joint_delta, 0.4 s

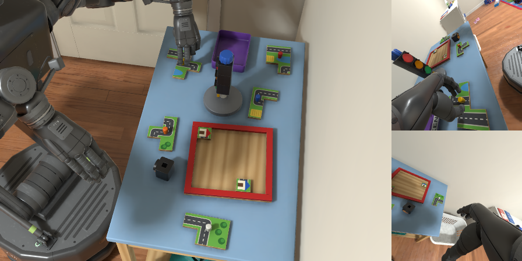R joints 123 44 -80 132 -98 96 -93, 401 -122 283, 0 0 -100, 100 0 0, 96, tips 15 -12 123, 21 106 124, 4 106 125, -13 107 122, -28 104 102. L joints -14 48 41 114 87 -91 -50, 324 436 43, 0 0 -100, -64 76 0, 27, tips 15 -26 124, 24 -69 125, 6 -68 125, -10 -40 66, -21 -39 59. Torso joints 179. Base. Camera 868 -474 1162, -27 50 -82, 88 48 1

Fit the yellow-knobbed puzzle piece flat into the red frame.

L498490485490488513483487t500494500i500507500m500508500r501500500l500500500 B500500500
